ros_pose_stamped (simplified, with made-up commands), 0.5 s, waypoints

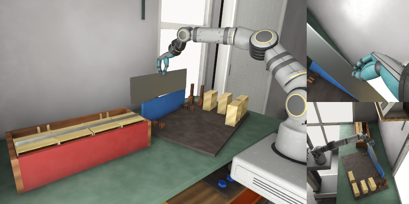R 667 43 266, 4 0 -100, 99 15 4, 0, tips 13 35 104, 20 45 105, 5 45 104. Base. Camera -89 710 428, 74 -60 -30, -62 -78 2
pose: {position: {x: 0.6667, y: 0.0432, z: 0.2660}, orientation: {x: 0.651, y: 0.759, z: 0.014, w: 0.014}}
gripper: {position: 0.0000}
thumb: {thumb_x: 0.0126, thumb_y: 0.0351, thumb_z: 0.1037}
index: {index_x: 0.0199, index_y: 0.0447, index_z: 0.1047}
middle: {middle_x: 0.0047, middle_y: 0.0452, middle_z: 0.1044}
base: {forward: 0.0000, left: 0.0000, turn_left: 0.000}

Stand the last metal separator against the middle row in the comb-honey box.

pose: {position: {x: 0.6462, y: 0.1731, z: 0.2669}, orientation: {x: 0.708, y: 0.706, z: 0.018, w: 0.018}}
thumb: {thumb_x: 0.0143, thumb_y: 0.0471, thumb_z: 0.0987}
index: {index_x: 0.0184, index_y: 0.0382, index_z: 0.1019}
middle: {middle_x: 0.0044, middle_y: 0.0403, middle_z: 0.1017}
